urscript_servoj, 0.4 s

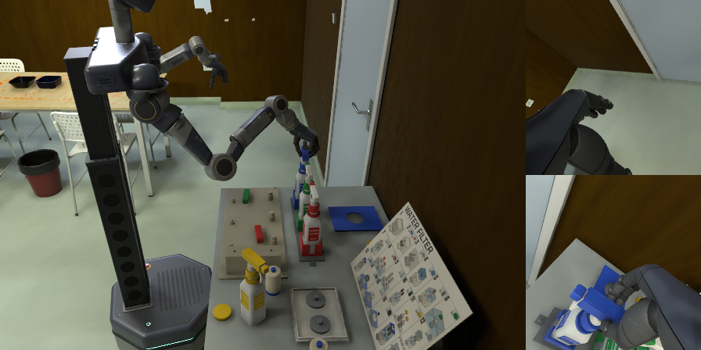R joints 18 47 -40 80 7 -86 36, 620 -175 244, 1 0 -100, 97 -25 1, 19, tips 14 30 124, 24 64 125, 7 64 125, -10 40 59, -21 40 53. L joints 93 65 -70 106 46 -86 38, 411 500 313, 0 0 -100, -79 -62 0, 96, tips 15 12 123, 21 -106 124, 4 -106 125, -13 -107 122, -28 -104 102. Torso joints 667. Base. Camera 104 -1419 986, 23 82 -53, 96 -27 0
servoj([0.3147, 0.8141, -0.6899, 1.4036, 0.1278, -1.5017, 0.6327]) # right
rq_move(204) # right
set_thumb([0.014, 0.030, 0.124]) # right
set_index([0.024, 0.064, 0.125]) # right
set_middle([0.007, 0.064, 0.125]) # right
set_ring([-0.010, 0.040, 0.059]) # right
set_little([-0.021, 0.040, 0.053]) # right
servoj([1.6296, 1.1388, -1.2142, 1.8566, 0.8026, -1.5038, 0.6546]) # left
rq_move(0) # left
set_thumb([0.015, 0.012, 0.123]) # left
set_index([0.021, -0.106, 0.124]) # left
set_middle([0.004, -0.106, 0.125]) # left
set_ring([-0.013, -0.107, 0.122]) # left
set_little([-0.028, -0.104, 0.102]) # left
set_torso([0.667])
set_base([0.000, 0.000, 0.0000])

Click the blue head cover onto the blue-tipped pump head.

servoj([0.3087, 0.8286, -0.6819, 1.4093, 0.1386, -1.5322, 0.6282]) # right
rq_move(183) # right
set_thumb([0.014, 0.026, 0.124]) # right
set_index([0.024, 0.068, 0.125]) # right
set_middle([0.007, 0.068, 0.125]) # right
set_ring([-0.010, 0.040, 0.060]) # right
set_little([-0.021, 0.040, 0.054]) # right
servoj([1.6351, 1.1399, -1.2111, 1.8621, 0.8065, -1.5064, 0.6530]) # left
set_base([0.000, 0.000, 0.0001])
